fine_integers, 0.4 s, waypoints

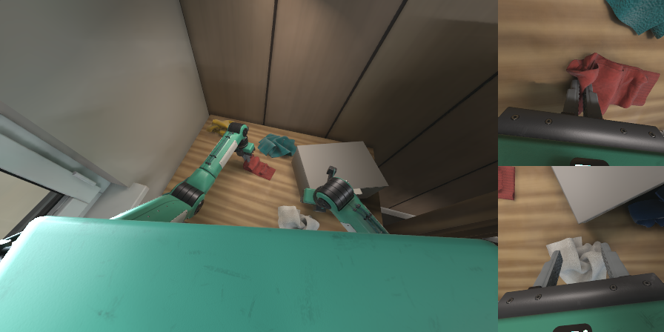R 365 -232 960, 25 -4 -97, -14 -99 0, 60. L 637 40 833, -8 -20 -98, -38 -90 22, 7. Base. Head 3 58. Camera 124 2 1592, 53 3 -85, 5 -100 0
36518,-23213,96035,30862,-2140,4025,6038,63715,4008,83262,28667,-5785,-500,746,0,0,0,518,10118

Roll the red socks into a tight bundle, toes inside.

36496,-23217,96051,30859,-2138,4027,6038,62823,2469,86040,30001,-6333,-113,413,-2,3,-1,496,10120
